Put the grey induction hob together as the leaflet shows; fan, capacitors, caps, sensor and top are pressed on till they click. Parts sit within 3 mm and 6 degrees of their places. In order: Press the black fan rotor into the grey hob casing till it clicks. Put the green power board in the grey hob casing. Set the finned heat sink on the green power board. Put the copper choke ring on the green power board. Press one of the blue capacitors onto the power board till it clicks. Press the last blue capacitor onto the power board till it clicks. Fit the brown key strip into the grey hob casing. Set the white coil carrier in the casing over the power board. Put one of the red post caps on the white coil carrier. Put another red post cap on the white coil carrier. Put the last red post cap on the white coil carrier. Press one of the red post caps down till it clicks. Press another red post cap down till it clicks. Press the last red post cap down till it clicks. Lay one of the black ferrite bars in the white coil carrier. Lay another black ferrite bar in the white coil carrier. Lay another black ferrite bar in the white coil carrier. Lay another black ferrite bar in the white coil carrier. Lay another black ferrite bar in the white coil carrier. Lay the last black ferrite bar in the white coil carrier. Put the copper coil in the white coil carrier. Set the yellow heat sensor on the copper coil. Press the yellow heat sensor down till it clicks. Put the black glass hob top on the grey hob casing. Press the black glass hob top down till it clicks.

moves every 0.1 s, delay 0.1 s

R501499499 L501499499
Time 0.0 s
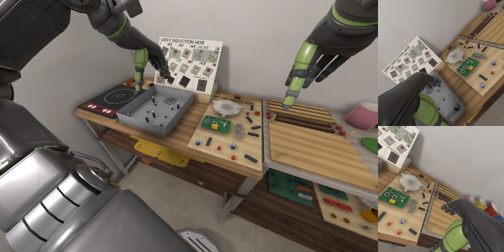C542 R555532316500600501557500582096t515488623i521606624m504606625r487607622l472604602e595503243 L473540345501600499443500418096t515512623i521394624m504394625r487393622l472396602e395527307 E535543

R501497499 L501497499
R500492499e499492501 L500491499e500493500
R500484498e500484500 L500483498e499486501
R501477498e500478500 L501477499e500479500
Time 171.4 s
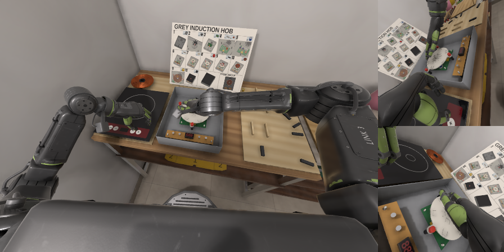C555 R504614342500600500467500595028t563600575i526640600m504646609r482643599l458617591e588556307 L449611331502600503416503445037t515479624i523427625m507428625r490460566l478461560e389600266 E503555

Rt484470514i491424528m500409498r505422514l509457513
Rt473459507i495425516m502410467r507402477l516427491
Rt466458495i499445501m503444451r506428450l516432466
Rr503470457l517465460
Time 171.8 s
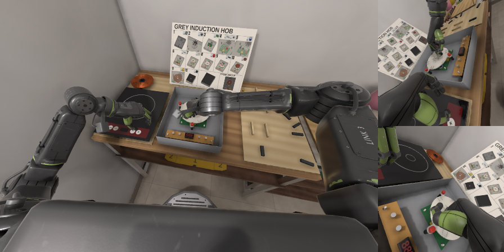C555 R504614342500600500467500595000t541568588i516566629m505551599r488552601l463555597e588556307 L449611331502600503416503445037t515479624i523427625m507428625r490460566l478461560e389600266 E503555

Rt487485494m501497486r501496483l508494476
Ri501495499m500500495r500500494l501499492
R501499498500500501500t498498498i500498500r500501495l501500495
R503496496501500505500i500498499l500500496
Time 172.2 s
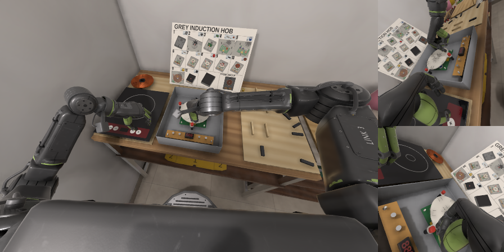C555 R504614342499600500468500595000t523546581i517549625m506544575r490540568l478539562e588556307 L449611331502600503416503445037t515479624i523427625m507428625r490460566l478461560e389600266 E503555

R505495494503500509500
R504502495503499509500t499499500
R503508496502499506500i500498500
R502506498501500503500
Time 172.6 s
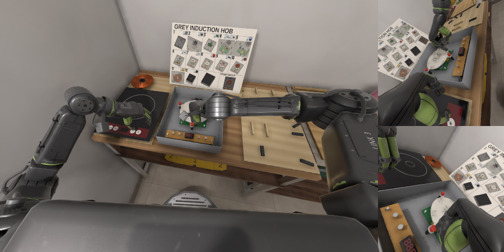C555 R505615341488599504467493594000t521544580i517548624m506544575r490541566l478539559e594560304 L449611331502600503416503445037t515479624i523427625m507428625r490460566l478461560e388600266 E503555

hold
Ri500501500
R500499499
hold
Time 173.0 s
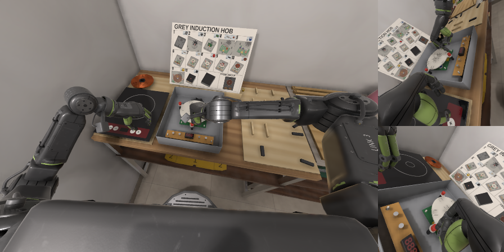C555 R505616341487599504468492594000t521544580i517547624m506544575r490541566l478539559e595560303 L449611331502600503416503445037t515479624i523427625m507428625r490460566l478461560e389600266 E503555

Ri500499500
R501500500i500498500
R501501501
R501502502i500501500
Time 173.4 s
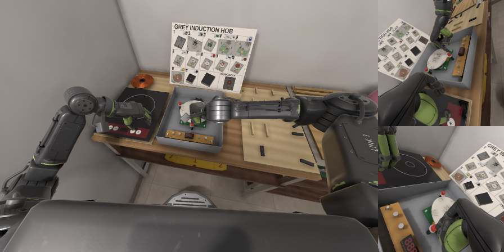C555 R505616341487599504468492594000t521544580i517547624m506544574r490541566l478539559e595561303 L449611331502600503416503445037t515479624i523427625m507428625r490460566l478461560e389600266 E503555

R501502502
R501503501i500502501
R501504499e498499501
R501504499
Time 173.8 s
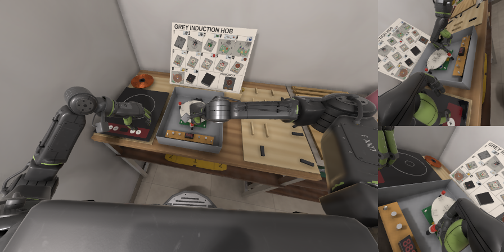C555 R505618342487599504468492594000t521544580i518546624m506544574r490541566l478539559e595561303 L449611331502600503416503445037t515479624i523427625m507428625r490460566l478461560e389600266 E503555

R501504499
R501505499
R501505498
R501507498i499502501
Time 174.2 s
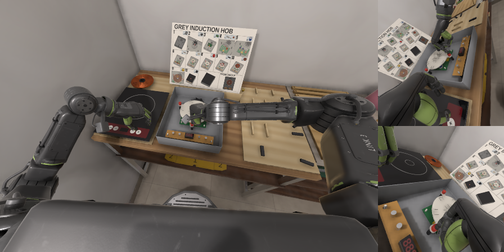C555 R505619343487599505468491594000t521544580i518546624m506544574r490541566l478539559e594562304 L449611331502600503416503445037t515479624i523427625m507428625r490460566l478461560e389600266 E503555

R501510497
R501512497i499503501
R502513496
R502515496
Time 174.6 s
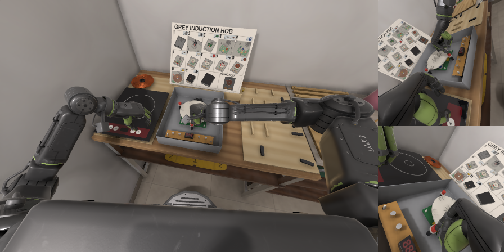C554 R504619343486599506468490594000t521544580i518545624m506544574r490541566l478539559e594562304 L449611331502600503416503445037t515479624i523427625m507428625r490460566l478461560e389600266 E503555

R502518496i499505502
R502520495i499506502
R501500500500500500500
hold
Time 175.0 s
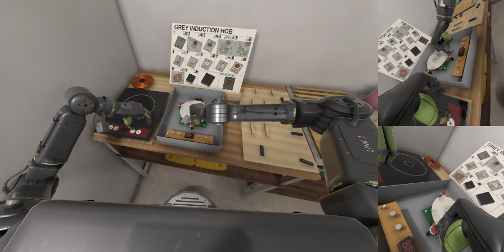C554 R504619343486599506468490594000t521544580i517546624m506544574r490541566l478539559e595563304 L449611331502600503416503445037t515479624i523427625m507428625r490460566l478461560e389600267 E503555

Ri499507502
Ri500501500
Ri500501500
R500499498
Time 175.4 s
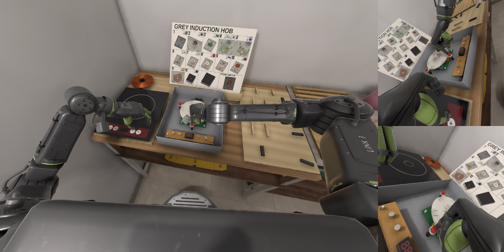C555 R504619343486599506468490594000t521544580i517548625m506544574r490541566l478539559e595563303 L449611331502600503416503445037t515479624i523427625m507428625r490460566l478461560e389600266 E503555

R501498499i499503501
R506489504i499502501
R514480511i499503501
R524481521499500500500i500499500
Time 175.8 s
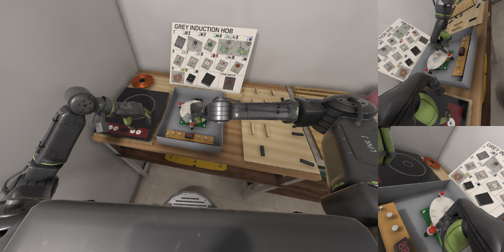C555 R507615346486599506468490594000t521544580i517550625m506544574r490541566l478539559e597560302 L449611331502600503417503445037t515479624i523427625m507428625r490460566l478461560e389600266 E503555

R532488528499500499500e517483491
R537494532499500499500e516487490
R538497533e513491491
R536499532
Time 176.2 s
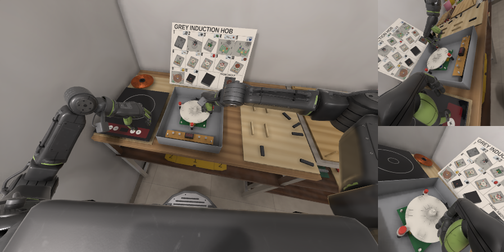C555 R519613357487599504467492594000t521544580i517549625m506544574r490541566l478539559e602556299 L449612331502600503416503445037t515479624i523427625m507428625r490460566l478461560e388600266 E503555

R533501528500500499500
R524505520
R514509511
R506507504500500500500
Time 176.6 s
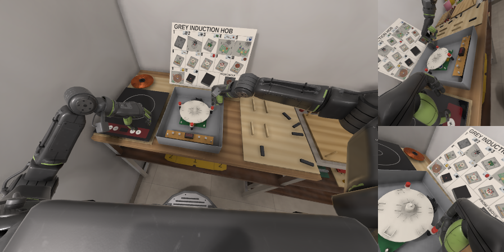C555 R531614368487599504467492594000t521544580i517548625m506544574r490541566l478539559e605554297 L449611331502600503416503445037t515479624i523427625m507428625r490460566l478461560e388600266 E503555

R502502500
hold
hold
hold
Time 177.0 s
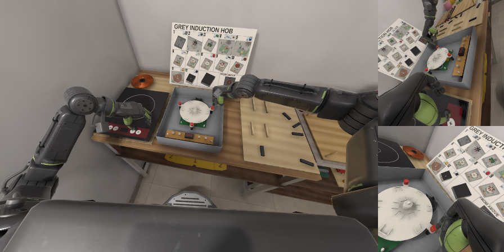C555 R532616369487599504467492594000t521544580i517548625m506544574r490541566l478539559e605555296 L449611331502600503416503445037t515479624i523427625m507428625r490460566l478461560e388600266 E503555

hold
hold
R500499499
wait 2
R500499499
R500501499
R500503499
R501504499
R501505499
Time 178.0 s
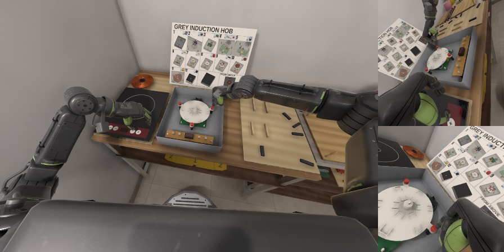C555 R532616369487599504467492594000t521544580i517548625m506544574r490541566l478539559e605556297 L449611331502600503416503445037t515479624i523427625m507428625r490460566l478461560e388600266 E503555

R501505499
R500504498
R500504498
R500506498i500499500
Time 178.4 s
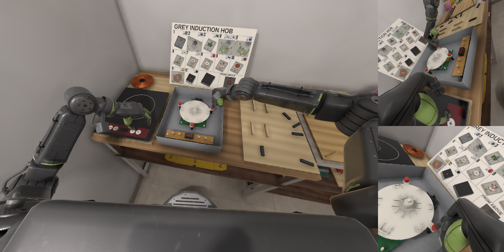C555 R532618369487599504467492594000t521544580i517548625m506544574r490541566l478539559e605557296 L449611331502600503416503445037t515479624i523427625m507428625r490460566l478461560e388600266 E503555

R500508498
R500510497499500500500
R501512497
R501514497i500502501
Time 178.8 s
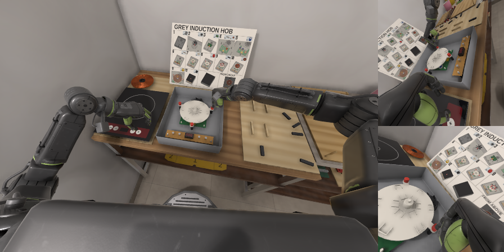C555 R532619370487599505467491594000t521544580i517546624m506544574r490541566l478539559e605558297 L449611331502600503416503445037t515479624i523427625m507428625r490460566l478461560e388600266 E503555

R501515496
R501517495
R501520495i499504501
R501522494
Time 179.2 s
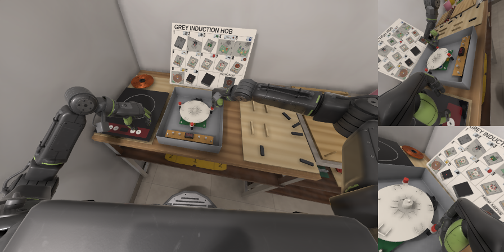C554 R532619371486599506467490594000t521544580i518545623m506544574r490541566l478539559e605558297 L449611331502600503416503445037t515479624i523427625m507428625r490460566l478461560e389600267 E503555

R501500500500500500500
R501500500i499507502
Ri499506502
Ri499505502
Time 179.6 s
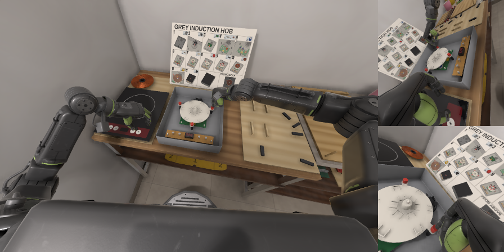C555 R532619371486599506467489594000t521544580i517548624m506544574r490541566l478539559e605558296 L449611331502600503416503445037t515479624i523427625m507428625r490460566l478461560e389600266 E503555

hold
Ri499504501
Ri500499500
Ri500499500
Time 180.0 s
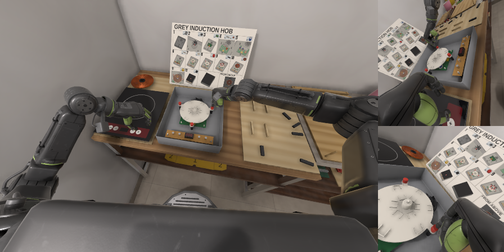C555 R532619371486599506467489594000t521544580i517550625m506544574r490541566l478539559e605559297 L449611331502600503417503445037t515479624i523427625m507428625r490460566l478461560e388600266 E503555

R493493500i501497499
R481483501i500499499
R466481504500500500500
R455487507499500499500i500502501e465494524
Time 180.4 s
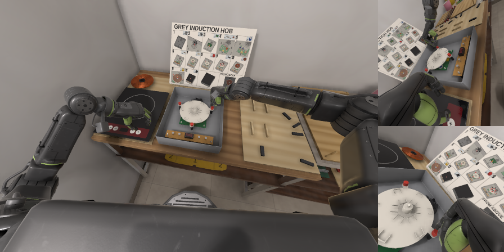C555 R528616371486599506467490594000t521544580i518546624m506544574r490541566l478539559e603558298 L449611331502600503416503445037t515479624i523427625m507428625r490460566l478461560e388600266 E503555

R447493508i500502501e458497525
R446496508499500500500e453499524
R447499507499500500500
R449499506
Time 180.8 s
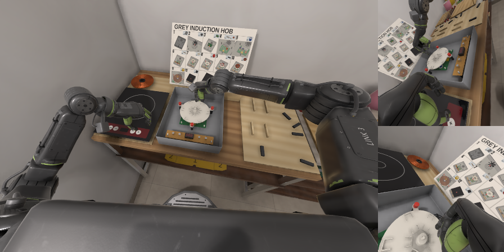C555 R504613375487599504467492594000t521544580i518547624m506544574r490541566l478539559e581557310 L449612331502600503417503445037t515479624i523427625m507428625r490460566l478461560e389600265 E503555

R459502504500500500500
R475507503
R489508501
hold
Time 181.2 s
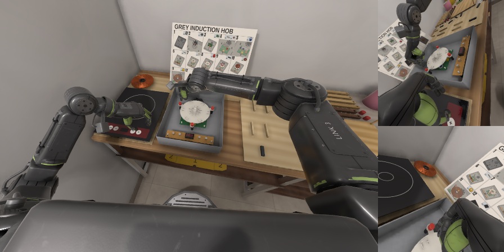C555 R489615377487599503467493594000t521544580i518548624m506544574r490541566l478539559e569559313 L449612331502600503417503445037t515479624i523427625m507428625r490460566l478461560e389600265 E503555

R501500499
hold
hold
R501500499
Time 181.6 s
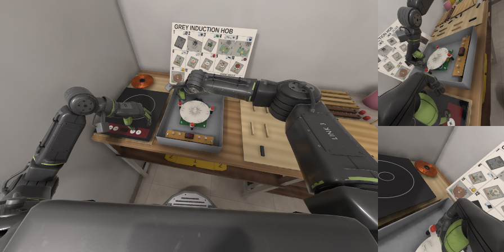C555 R488616377487599503467493594000t521544580i518548624m506544574r490541566l478539559e569560313 L449611331502600503416503445037t515479624i523427625m507428625r490460566l478461560e389600265 E503555

R502502500500500499500
R502503500
R501504499
R501504498
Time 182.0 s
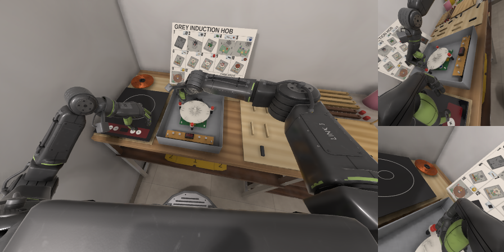C555 R489617377488599503467493594000t521544580i518548624m506544574r490541566l478539559e569560313 L449612331502600503417503445037t515479624i523427625m507428625r490460566l478461560e389600265 E503555

R501504498
R501504498
R501505498
R501508498i499501500e498501500
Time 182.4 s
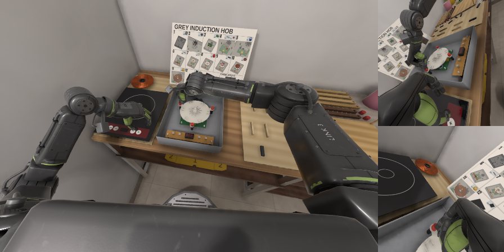C555 R489619377488599504467492594000t521544580i518547624m506544574r490541566l478539559e569561313 L449612331502600503416503445037t515479624i523427625m507428625r490460566l478461560e389600266 E503555

R501510498
R502512498
R502514497
R502516496i499506502
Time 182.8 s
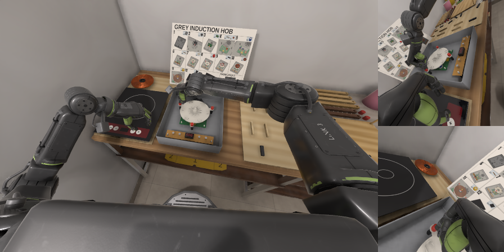C555 R488619378487599504467491594000t521544580i518545623m506544574r490541566l478539559e568561314 L449611331502600503416503445037t515479624i523427625m507428625r490460566l478461560e389600266 E503555

R502518496
R502520496i498507502
R502522496i499505502
R500500501500500500500
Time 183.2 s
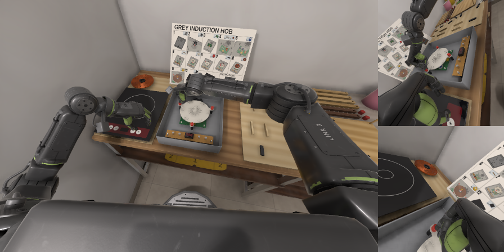C554 R488619379486599505467490594000t521543580i518544623m506544574r490541566l478539559e568561314 L449611331502600503416503445037t515479624i523427625m507428625r490460566l478461560e389600267 E503555

hold
R500501501i499506502
Ri499502501
hold
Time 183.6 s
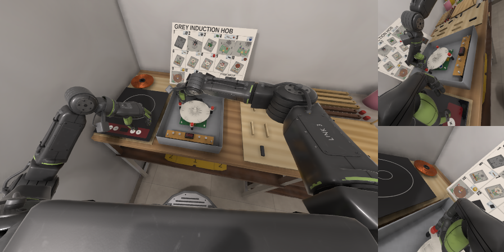C555 R488619379486599505467490594000t521544580i517547624m506544574r490541566l478539559e568561313 L449612331502600503416503445037t515479624i523427625m507428625r490460566l478461560e389600266 E503555

hold
R501487499i500501500
R501475499
R501477499i500499500
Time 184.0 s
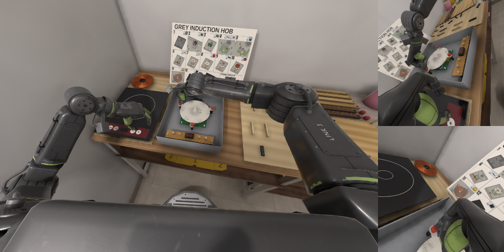C555 R488616378486599505467490594000t521544580i517549625m506544574r490541566l478539559e569559313 L449612331502600503417503445037t515479624i523427625m507428625r490460566l478461560e389600265 E503555

R501490498i500497499
Ri500498499
Ri500499500
Ri500502501
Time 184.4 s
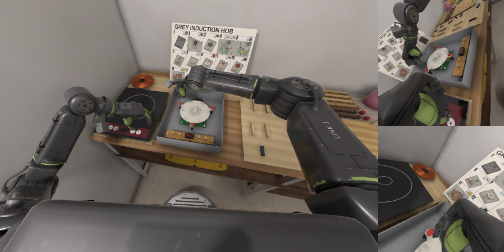C555 R488612378486599505467491594000t521544580i517547624m506544574r490541566l478539559e569558313 L449611331502600503416503445037t515479624i523427625m507428625r490460566l478461560e389600266 E503555

Rt500500508i499510503
Rt498492529i497527504
Rt496468543i498545502
Rt495449535i499549497
Rt496453517i500536495l501500500
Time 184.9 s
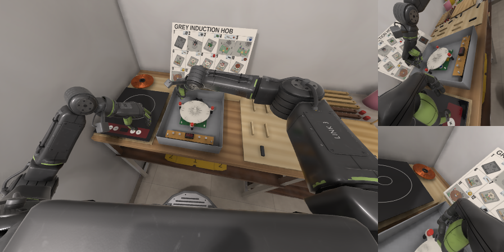C555 R488612378486599505467491594017t518529616i515579629m506544574r490541566l478539559e569558313 L449611331502600503417503445037t515479624i523427625m507428625r490460566l478461560e389600265 E503555

Rt498470500
Rt499488497
hold
hold
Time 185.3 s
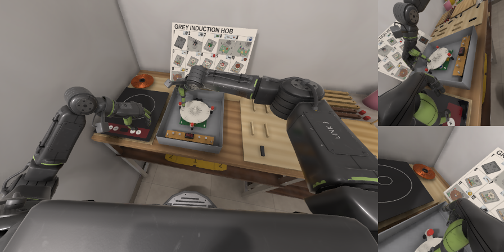C555 R488612378486599505467491594068t515490623i515603625m506544574r490541566l479539559e569558313 L449611331502600503416503445037t515479624i523427625m507428625r490460566l478461560e389600265 E503555

Rt500499500
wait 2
R504499498t500503501i500499501
R517496496t500516501i500488501e515495497
R532494493e528494494
R545495491500499499500t500513498i500487496e539495489
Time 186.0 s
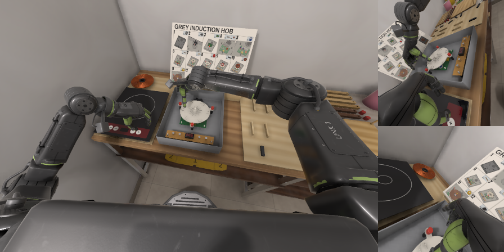C555 R493611377486599505467490594059t515496625i515596626m506544574r490541566l479539559e576557312 L449612331502600503417503445037t515479624i523427625m507428625r490460566l478461560e389600265 E503555

R552498489t500508493i500489488e542496486
R555498489499499499500t501511486i501487483e544494482
R554498488499498499500t501510485i501490486
R553499488499498499500t501511488i501490493
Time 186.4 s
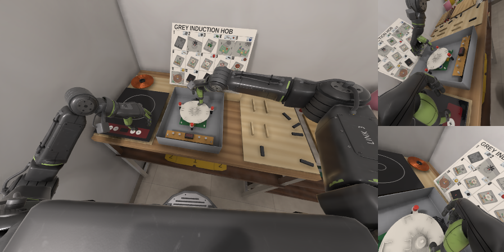C555 R512610374487599505466491594038t516509618i515581615m506544574r490541566l479539559e590554306 L449612331502600503416503445037t515479624i523427625m507428625r490460566l478461560e388600265 E503555

R554498489499498499500t501512494i501490498
R555500489499499498500i501495500
R554500489500499498500t500504499i500495500e532494472
R553499488500498499500i500498500
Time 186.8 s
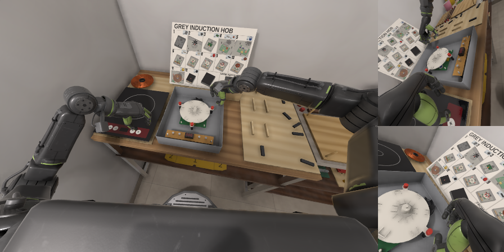C555 R538610369490599504464493593018t517524606i517570608m506544574r490541566l479539559e610553292 L449611331502600503417503445037t515479624i523427625m507428625r490460566l478461560e388600266 E503555

R553498488499498499500t500499500
R553500488499499498500t500502500
R554500489499499498500t500499500i500498499
R553499489499498498500t500503499i501495498m500500498r500500498l500501499
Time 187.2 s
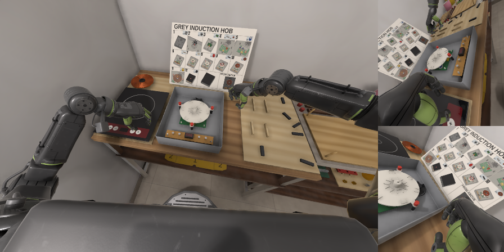C555 R561610364492600503461494592016t517524606i517568608m506544574r490541566l479539559e621552278 L449611331502600503416503445037t515479624i523427625m507428625r490460566l478461560e388600266 E503555

R553499489t500501500i500499500m501500500r500499500l500501500e516497473
R553499489500498498500t500504499i500497499m500500499r500500499l500500499
R554499489500498498500t500501501i499502501m500500501r500500501l500500501
R553499488499498498500
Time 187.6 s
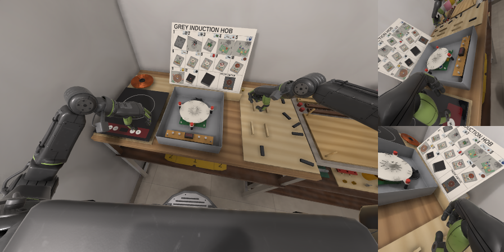C555 R584610360494600503459495591013t517527606i518565607m506544573r490540565l478539559e627552267 L449611331502600503416503445037t515479624i523427625m507428625r490460566l478461560e388600266 E503555

R553499488499498498500
R553499489i500501500l501500500
R553501489500499498500
R553503488500498498500
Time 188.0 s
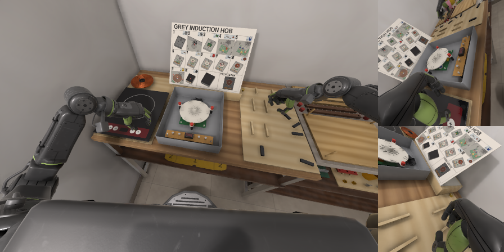C555 R604610356495600502457496590014t517527607i517567608m506544574r490540566l478539560e630553260 L449611331502600503416503445037t515479624i523427625m507428625r490460566l478461560e388600266 E503555

R552505488499498498500e502499496
R551511489
R547517490500499498500
R539529490
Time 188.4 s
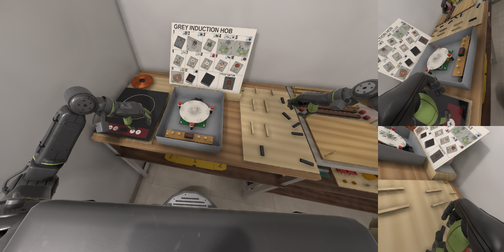C555 R630615351497600501455498589014t517527607i517568607m506544574r490540566l479539559e630554258 L449611331502600503416503445037t515479624i523427625m507428625r490460566l478461560e388600266 E503555

R529535492500499498500
R516534495
R506527498500499499500
R500515499
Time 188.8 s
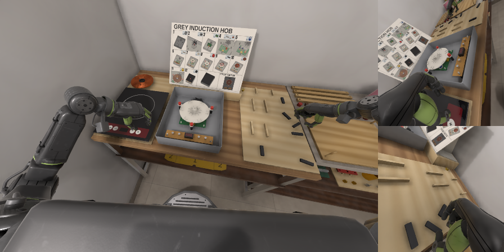C555 R641629348499600501454499589014t517527607i517568607m506544574r490540566l479539559e628560262 L449611331502600503416503445037t515479624i523427625m507428625r490460566l478461560e388600266 E503555

hold
hold
hold
hold
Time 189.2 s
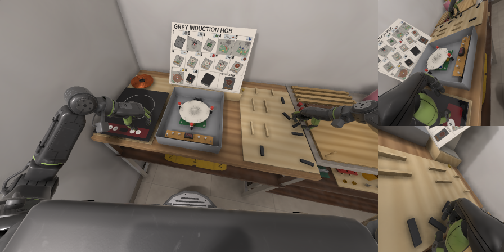C555 R641632348499600501454499589014t517527607i517568607m506544574r490540566l479539559e628561262 L449611331502600503416503445037t515479624i523427625m507428625r490460566l478461560e388600266 E503555

hold
R498498500
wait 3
R498499499
R498502500
